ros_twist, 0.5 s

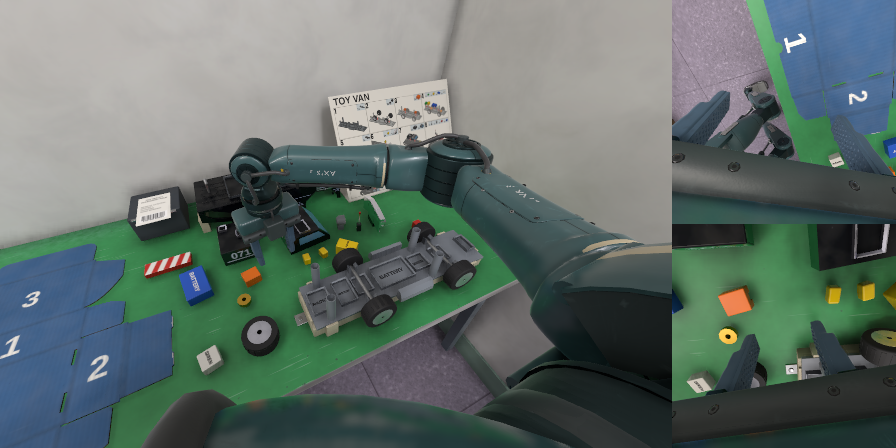R 497 -79 90, -1 -1 -100, 15 -99 1, 56. L 299 377 198, -1 1 -100, 87 -49 -1, 110. Base. Head -25 43. Camera 105 -35 516, 67 -31 -68, -42 -91 0

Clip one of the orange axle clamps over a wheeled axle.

right_twist: {linear: {x: 0.038, y: 0.107, z: -0.063}, angular: {x: 0.01, y: -0.01, z: 0.10}}
right_gripper: {position: 0.056}
left_twist: {linear: {x: 0.000, y: 0.000, z: 0.000}, angular: {x: 0.00, y: 0.00, z: 0.00}}
left_gripper: {position: 0.110}
cmd_vel: {linear: {x: 0.000, y: 0.000}, angular: {z: 0.000}}
head: {pan: 0.00, tilt: 0.00}
